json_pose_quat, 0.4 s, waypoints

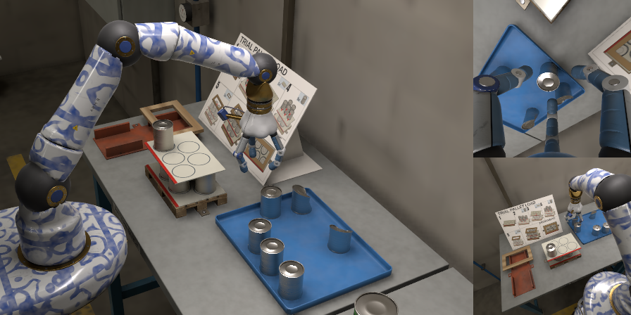R 573 -4 146, -2 1 -100, 97 23 -1, 62, tips 0 -39 146, 34 19 146, -34 20 146. Base. Camera -111 -1189 1048, 39 74 -55, 89 -46 1
{"arm": {"position": [0.573, -0.004, 0.146], "rotation": [0.008, -0.619, -0.786, 0.002], "gripper": 0.062, "thumb": [0.000, -0.039, 0.146], "index": [0.034, 0.019, 0.146], "middle": [-0.034, 0.020, 0.146]}, "base": [0.000, 0.000, 0.000]}

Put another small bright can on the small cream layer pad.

{"arm": {"position": [0.597, -0.040, 0.100], "rotation": [0.003, -0.650, -0.760, 0.001]}}
